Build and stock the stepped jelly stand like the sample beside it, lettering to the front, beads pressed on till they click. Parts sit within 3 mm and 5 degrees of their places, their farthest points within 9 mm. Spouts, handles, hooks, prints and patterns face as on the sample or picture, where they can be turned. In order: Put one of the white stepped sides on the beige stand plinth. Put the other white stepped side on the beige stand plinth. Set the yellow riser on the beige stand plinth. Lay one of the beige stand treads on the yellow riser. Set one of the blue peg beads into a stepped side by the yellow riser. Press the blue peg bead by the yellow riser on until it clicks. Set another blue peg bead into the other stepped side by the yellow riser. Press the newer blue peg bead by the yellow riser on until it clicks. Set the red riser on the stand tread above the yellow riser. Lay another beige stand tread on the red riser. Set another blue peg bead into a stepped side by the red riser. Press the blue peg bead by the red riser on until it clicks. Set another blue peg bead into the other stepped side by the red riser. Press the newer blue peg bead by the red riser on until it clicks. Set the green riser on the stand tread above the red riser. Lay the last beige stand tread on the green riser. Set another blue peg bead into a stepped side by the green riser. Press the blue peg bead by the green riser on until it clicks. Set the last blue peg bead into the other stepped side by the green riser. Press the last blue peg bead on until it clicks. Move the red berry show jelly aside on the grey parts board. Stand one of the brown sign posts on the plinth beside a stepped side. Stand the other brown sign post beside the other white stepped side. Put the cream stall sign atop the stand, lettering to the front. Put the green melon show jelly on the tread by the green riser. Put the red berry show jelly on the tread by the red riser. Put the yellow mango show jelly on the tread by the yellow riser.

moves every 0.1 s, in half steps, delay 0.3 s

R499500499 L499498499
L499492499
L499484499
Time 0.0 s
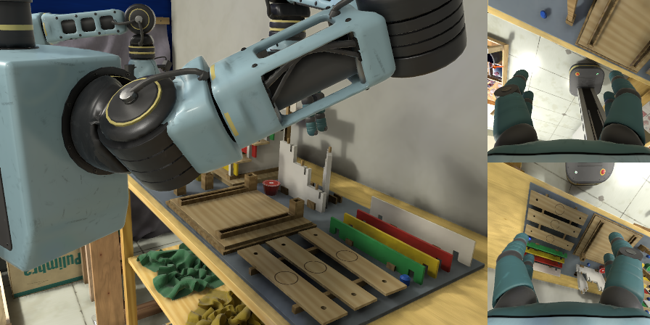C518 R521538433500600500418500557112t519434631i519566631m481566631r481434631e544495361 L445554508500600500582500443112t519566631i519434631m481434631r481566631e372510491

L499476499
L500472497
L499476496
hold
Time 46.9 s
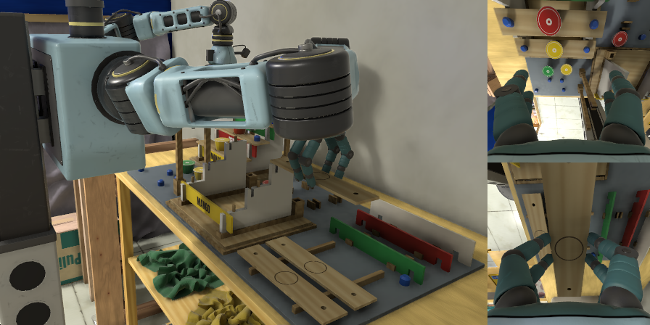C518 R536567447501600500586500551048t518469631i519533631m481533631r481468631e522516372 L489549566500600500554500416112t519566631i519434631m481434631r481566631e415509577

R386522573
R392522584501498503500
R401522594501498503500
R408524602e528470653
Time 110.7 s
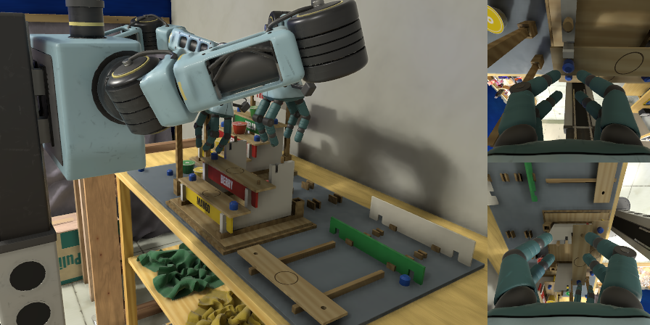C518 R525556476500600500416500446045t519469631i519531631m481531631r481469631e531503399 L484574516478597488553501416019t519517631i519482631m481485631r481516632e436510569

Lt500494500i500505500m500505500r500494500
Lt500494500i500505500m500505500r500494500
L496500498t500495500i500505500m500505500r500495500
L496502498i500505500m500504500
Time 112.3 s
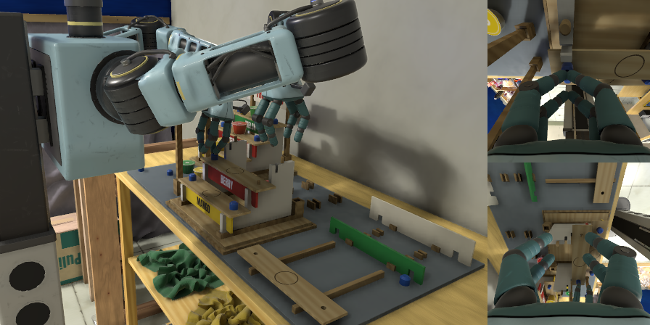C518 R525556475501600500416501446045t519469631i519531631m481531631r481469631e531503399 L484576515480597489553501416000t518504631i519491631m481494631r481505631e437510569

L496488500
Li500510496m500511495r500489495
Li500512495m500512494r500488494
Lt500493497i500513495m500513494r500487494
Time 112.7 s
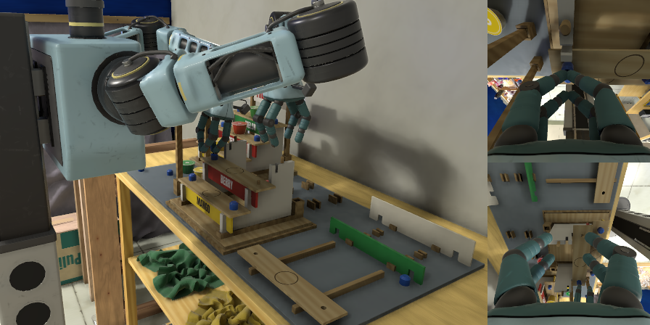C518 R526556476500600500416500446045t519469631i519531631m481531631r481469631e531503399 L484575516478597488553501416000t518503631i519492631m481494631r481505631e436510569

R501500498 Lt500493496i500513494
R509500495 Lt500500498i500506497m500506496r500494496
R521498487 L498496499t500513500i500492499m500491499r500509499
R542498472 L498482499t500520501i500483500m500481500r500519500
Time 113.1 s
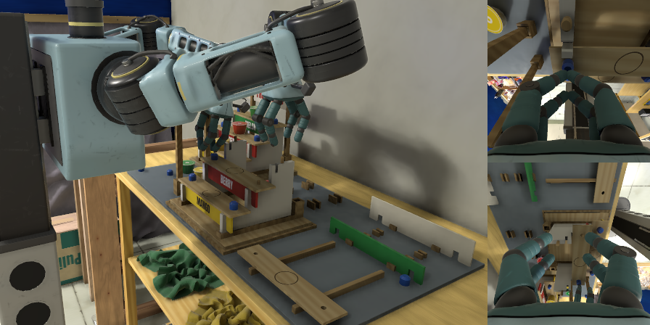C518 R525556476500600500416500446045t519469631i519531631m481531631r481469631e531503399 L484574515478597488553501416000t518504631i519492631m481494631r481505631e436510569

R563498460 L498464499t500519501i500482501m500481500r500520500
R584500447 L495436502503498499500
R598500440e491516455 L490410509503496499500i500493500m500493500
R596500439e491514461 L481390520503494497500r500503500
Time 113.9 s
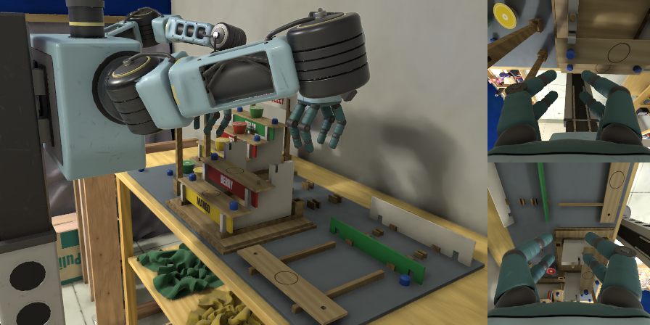C518 R546556463500600501416500446045t519469631i519531631m481531631r481469631e529508388 L482558517480597489556502417035t518526631i519474631m481474631r481526631e430503570

L420498601503492497500e385524534
L417522606503490497500
L418538604504490495500
L421554599506490496500
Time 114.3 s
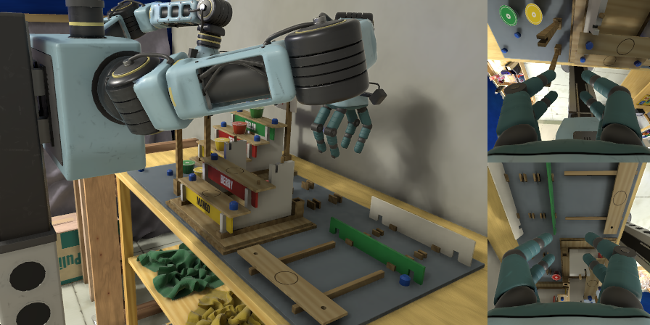C518 R554556458500600500416500446045t519469631i519531631m481531631r481469631e529509386 L473547530483598489560501420036t518526631i519474631m481474631r481526631e414503575

R498500499 L425568594506490496500
L433584585506490496500
L441600572506490496500
L451614557506490496500
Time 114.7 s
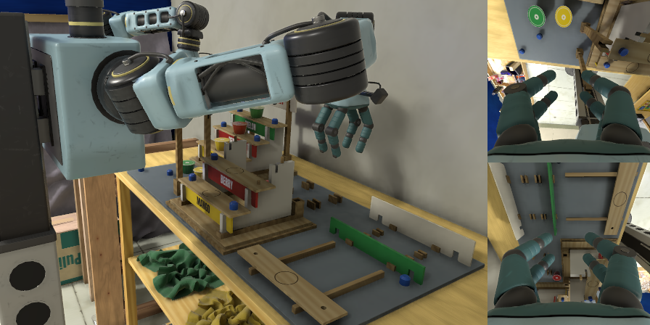C518 R554556459500600500416500446045t519469631i519531631m481531631r481469631e529509386 L460554548487599490564501423036t518526631i519474631m481474631r481526631e393513578

L461624546504490495500
L471630533504490495500
L476634525504492495500
L483630514504494495500
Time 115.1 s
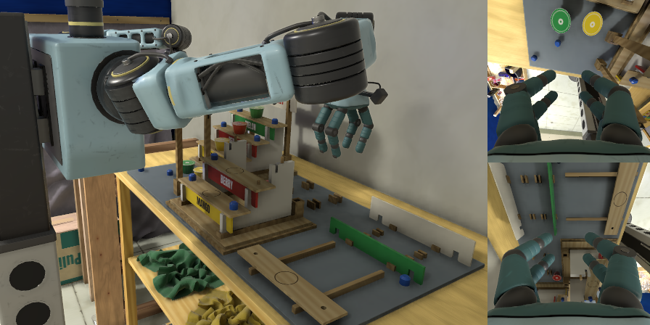C518 R554556459500600500416500446045t519469631i519531631m481531631r481469631e529509386 L450570560490599492569501428036t518526631i519474631m481474631r481526631e379522576

L488620508503496497500
L492596503503496497500
L496568500
L496538498
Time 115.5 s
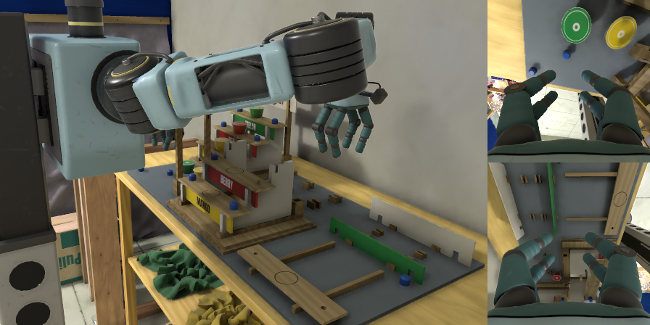C518 R554556459500600500416500446045t519469631i519531631m481531631r481469631e529509386 L447593564493599493573500431036t518526631i519474631m481474631r481526631e376526574

hold
hold
hold
hold
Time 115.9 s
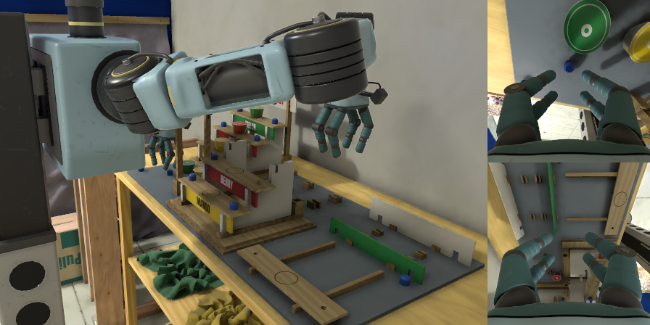C518 R554556459500600500416500446045t519469631i519531631m481531631r481469631e529509386 L446604565494600494574501432036t518526631i519474631m481474631r481526631e377527575

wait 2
L500510500t500494500i500505500m500505500r500495500
L500520500
L501528498m500505500r500495500
L501528498t500494500i500505500m500505500r500495500
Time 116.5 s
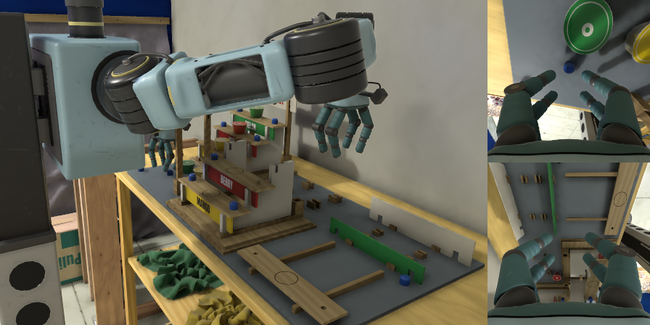C518 R554556459500600500416500446045t519469631i519531631m481531631r481469631e529509386 L446605565494600494574500432034t518525631i519474631m481475631r481526631e377528575

L499520497t500494500i500505500m500505500r500495500
Lt500494500m500505500r500495500
Lt500494500i500505500m500505500r500495500
Lt500499500i500500501m500505500r500495500
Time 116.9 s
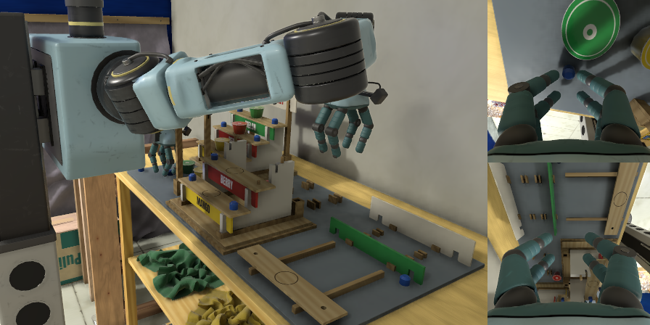C518 R554556459500600500416500446045t519469631i519531631m481531631r481469631e529509386 L447609565494600494574500432020t518517631i519481631m481481631r481519631e379528575

Lm500505500r500495500
Li500500499m500505500r500495500
Lm500505500r500495500
Lm500505500r500495500
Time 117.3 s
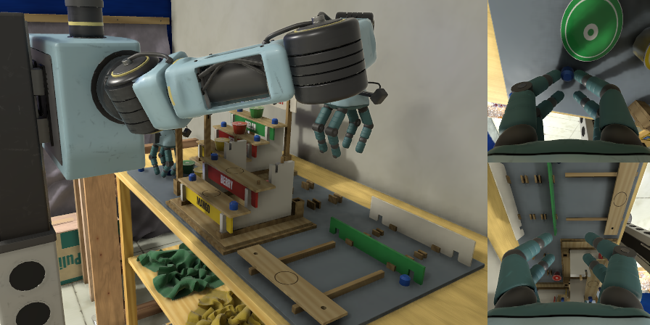C518 R554556459500600500416500446045t519469631i519531631m481531631r481469631e529509386 L447610565494600494574500432017t518515632i519481632m481486631r481514631e379528575

Lm500505500r500495500
Lm500505500r500495500
Lt500497499i500503500m500502499r500498499
L498496499t500493497i500509497m500507496r500492496
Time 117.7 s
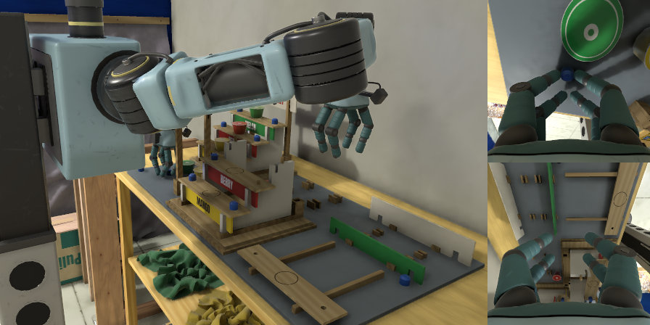C518 R554556459500600500416500446045t519469631i519531631m481531631r481469631e529509386 L447610565494600494574500432018t518515632i519481631m481492631r481508631e379528575

L498484499t500489496i500515495m500513493r500487493
L498464499t500489495i500516493m500514492r500486492
L499432497500502500500t500490496i500516494r500486493
L500404496
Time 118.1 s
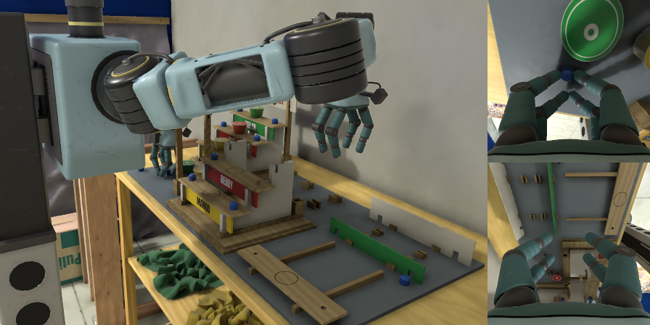C518 R554556459500600500416500446045t519469631i519531631m481531631r481469631e529509386 L447609565494600494574500432015t518513631i519482631m481494630r481506630e378528575

L503382493500504500500i500516494
L507368488500504500500
L510362482500506500500
L515362476499506502500e521472507
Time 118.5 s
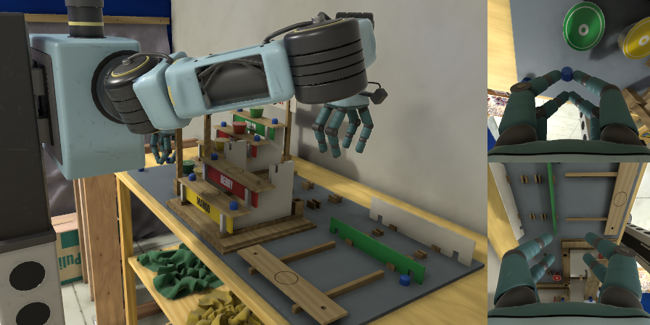C518 R554556459500600500416500446045t519469631i519531631m481531631r481469631e529509386 L447595564494600494573500432014t518512630i519482631m481495630r481506630e375527574

L521366466499506502500e538462512
L530372456499506502500e554450517
L539384440499506502500e571446517
L549400425499508502500e582438516
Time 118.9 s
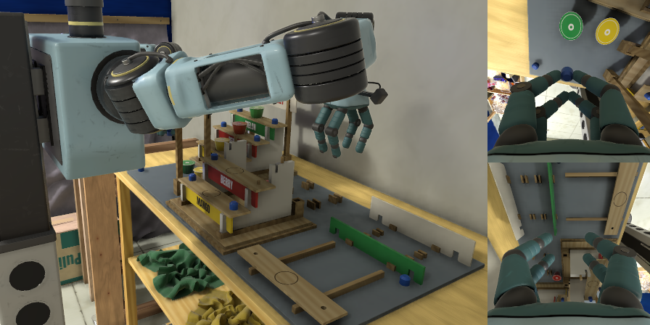C518 R554556459500600500416500446045t519469631i519531631m481531631r481469631e529508386 L449572561494600495570500429014t518512630i519482631m481495630r481506630e377522575

L558426410
L568450398498508499500
L573472390498508499500
L578486385498508499500
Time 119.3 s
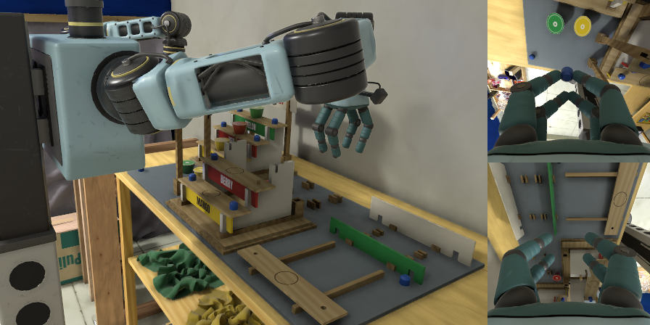C518 R554556459501600500416500446045t519469631i519531631m481531631r481469631e529509387 L457554550494600495567501426014t518512630i519482631m481495630r481506630e390513577

L579496382498508499500e631450474
L578498379498508499500
L577498381498508499500
L577496381498506499500
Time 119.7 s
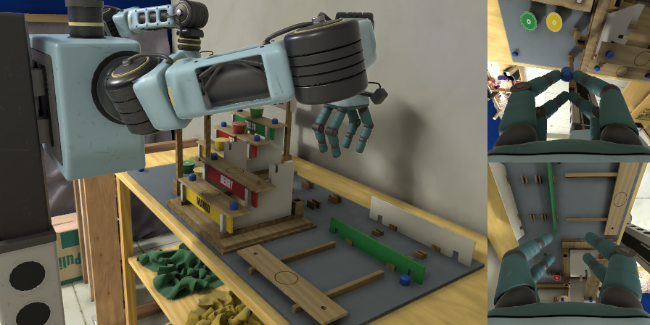C518 R554556459501600500416500446045t519469631i519531631m481531631r481469631e529509386 L470550531493600496564501423014t518512630i519482631m481495630r481506630e411504576

L579498382496506498500
L579498382497506497500e615478421
L577498381497508497500e605482412
L577502383499508497500
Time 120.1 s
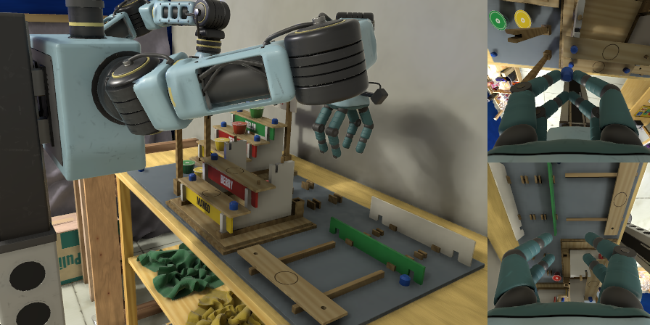C518 R554556458501600500416500446045t519469631i519531631m481531631r481469631e529509386 L484550511492600496561502420014t518512630i519482631m481495630r481506630e433498566

L577512383499506497500
L575528386499506497500
L568552397
L558576412499504497500
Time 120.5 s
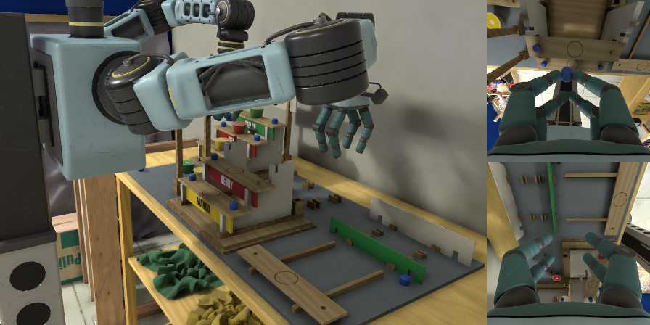C518 R554556458500600500416500446045t519469631i519531631m481531631r481469631e529509386 L497550492492600496557502418014t518512630i519482631m481495630r481506630e450495550

L541598435499504497500
L525606456497504497500
L512592477
L505568489
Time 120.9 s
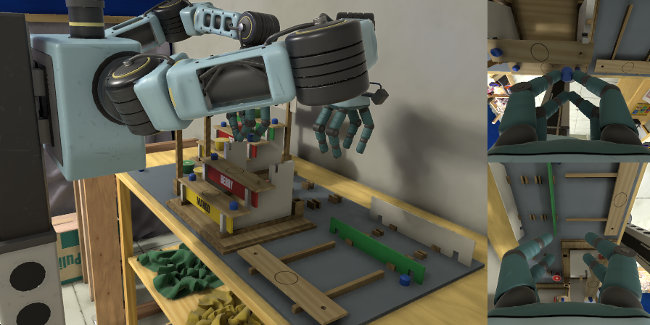C518 R554556458500600500416500446045t519469631i519531631m481531631r481469631e529509387 L508561476491600497555502416014t518512630i519482631m481495630r481506630e462501535

L499538497
L498518499t500491497i500517493
hold
hold
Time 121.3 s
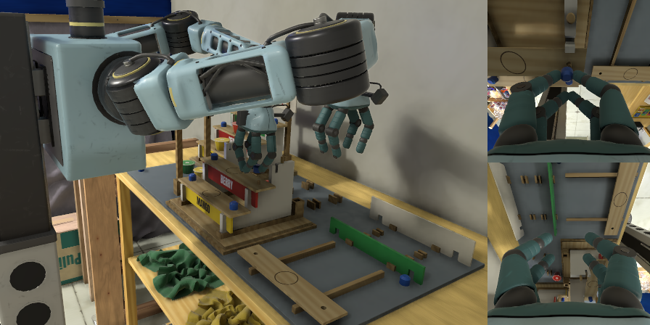C518 R554556458500600500416500446045t519469631i519531631m481531631r481469631e529509387 L510574473492600496554500416014t518512630i519482631m481495630r481506630e465507533

L497498501500502500500
hold
hold
hold
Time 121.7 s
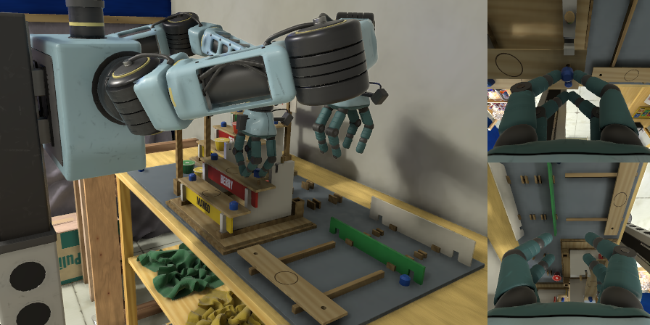C518 R554556458500600500416500446045t519469631i519531631m481531631r481469631e529509386 L510575473493600495554500416014t518513631i519483630m481495630r481506630e465508533

hold
hold
L496500500
L495500502
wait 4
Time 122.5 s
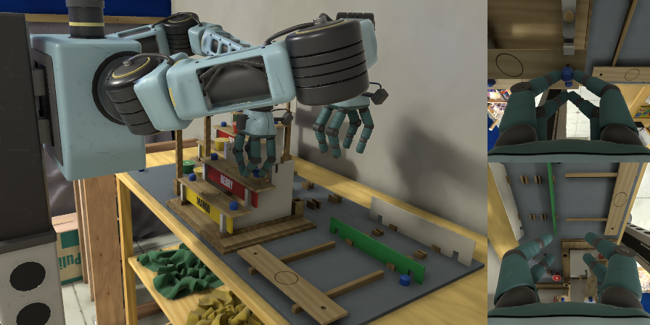C518 R554556458500600500416500446045t519469631i519531631m481531631r481469631e529509386 L510575473493600495553500415014t518513631i519483630m481495630r481506630e465508533

L498504499496500498500
L500508500494500498500
L500510500493500495500
L500510500
L499510502
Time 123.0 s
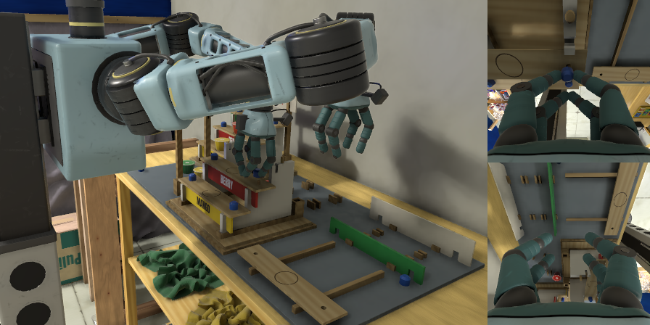C518 R554556458500600500416500446045t519469631i519531631m481531631r481469631e529509386 L510576473493600494553499415014t518513631i519483630m481495630r481506630e465508534

L497512501
L497512501
L497510501
L497508501
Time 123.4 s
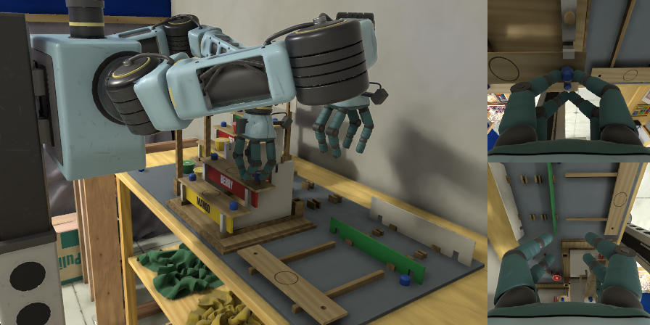C518 R554556458500600500416500446045t519469631i519531631m481531631r481469631e529509386 L511578473495600492553496415014t518513631i519483630m481495630r481506630e465509535

hold
hold
hold
L496498500t500493497i500512496m500510495r500490495
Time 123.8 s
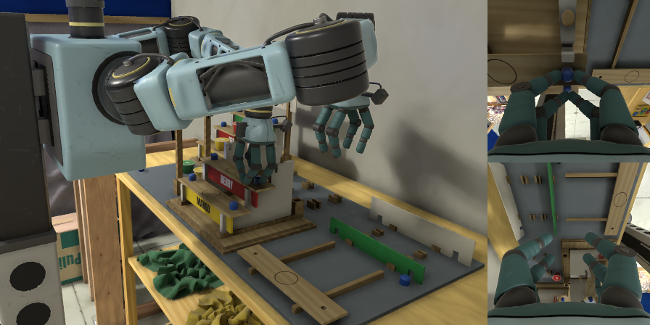C518 R554556458500600500416500446045t519469631i519531631m481531631r481469631e529509386 L511580473495600492553496415014t518513631i519483630m481495630r481506630e465510535

Lt500497499i500504499m500503499r500497499
L495496502t500501500i500499500m500499500r500501500
L495494502t500503500i500497500m500497500r500503500
L496480500t500505500i500495500m500495500r500505500
L496468500t500507500i500493500m500489500r500511500
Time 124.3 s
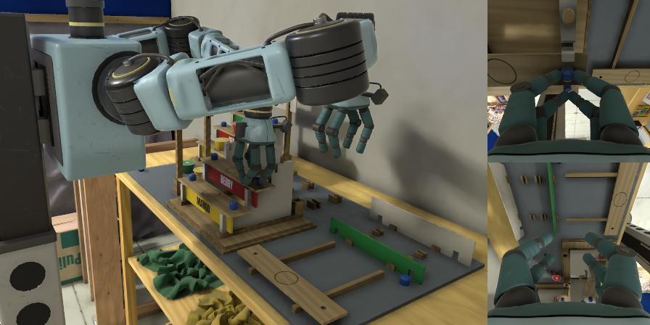C518 R554556458500600500416500446045t519469631i519531631m481531631r481469631e529509386 L510579473495600492553496415016t518514631i519482631m481493630r481507630e465510535

L498470499t500504500i500495501m500490501
L497482501i500500501m500492501r500508501
Li500504500
L497498501i500505500m500497500r500503500
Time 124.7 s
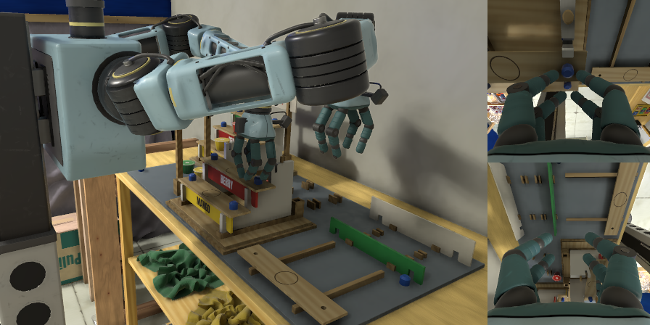C518 R554556458500600500416500446045t519469631i519531631m481531631r481469631e529509386 L510575473495600492553496415028t518520631i519476631m481485630r481515630e465508536

hold
Lt500495500i500505500m500505500r500495500
L496498500i500505500m500505500r500496500
Lt500495500i500505500r500496500
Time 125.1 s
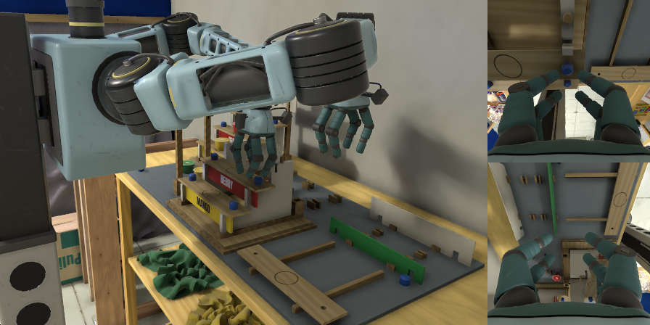C518 R554556458500600500416500446045t519469631i519531631m481531631r481469631e529509386 L510575473495600492553496415024t518520631i519480631m481481631r481519631e465508536

L496496500t500495500i500505500m500505500r500495500
Lt500495500i500505500m500505500
L498498499t500495500i500505500r500496500
Lt500495500i500505500m500505500r500495500
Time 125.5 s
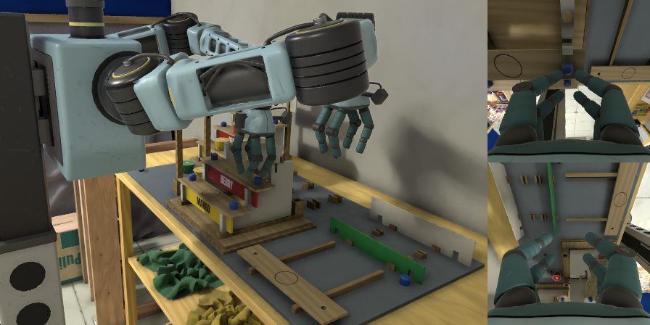C518 R554556458500600500416500446045t519469631i519531631m481531631r481469631e529509386 L510575473495600492553496415013t518514631i519485631m481486631r481515631e464508536

Lt500495500i500505500m500505500r500495500
L497500501t500495500i500505500m500505500
L497502501t500496500i500505500m500505500r500495500
L497504501t500497499i500504499m500504499r500496499
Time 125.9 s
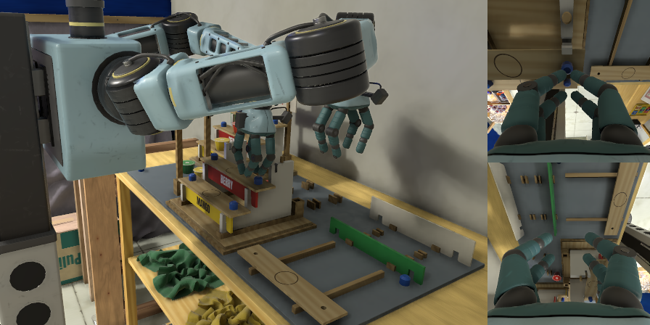C518 R554556458500600500416500446045t519469631i519531631m481531631r481469631e529509386 L510575473495600492553496415002t518508631i519490631m481491631r481509631e465508535

L497506501t500489495i500517492m500516492r500484492
L496508500t500493497i500510496m500509496r500491496
L496512500t500496499i500506498m500505498r500495498e502500496
L496516500i500505498
